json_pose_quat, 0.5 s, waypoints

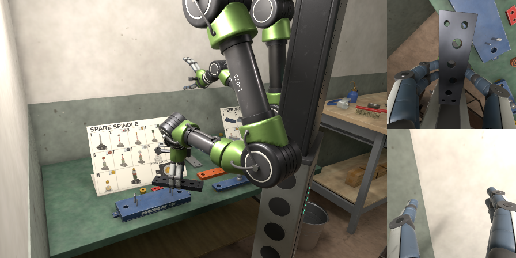R 513 -353 1236, 95 -30 4, -4 2 100, 126, tips 0 -75 146, 12 74 147, -12 74 147. L 236 125 951, -4 6 -100, 34 -94 -7, 44, tips 0 32 145, 12 -29 146, -12 -29 146. Base. Camera -227 832 1489, 47 -81 -37, -86 -51 4
{"right": {"position": [0.513, -0.353, 1.236], "rotation": [0.583, 0.556, 0.410, 0.427], "gripper": 0.126, "thumb": [0.000, -0.075, 0.146], "index": [0.012, 0.074, 0.147], "middle": [-0.012, 0.074, 0.147]}, "left": {"position": [0.236, 0.125, 0.951], "rotation": [0.032, -0.984, -0.174, 0.013], "gripper": 0.044, "thumb": [0.000, 0.032, 0.145], "index": [0.012, -0.029, 0.146], "middle": [-0.012, -0.029, 0.146]}, "base": [0.000, 0.000, 0.000]}

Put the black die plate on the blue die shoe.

{"left": {"position": [0.296, 0.132, 0.915], "rotation": [0.006, -0.884, -0.468, 0.005], "gripper": 0.029, "thumb": [0.000, 0.001, 0.135], "index": [0.012, -0.004, 0.137], "middle": [-0.012, -0.004, 0.138]}, "base": [0.000, 0.000, 0.001]}
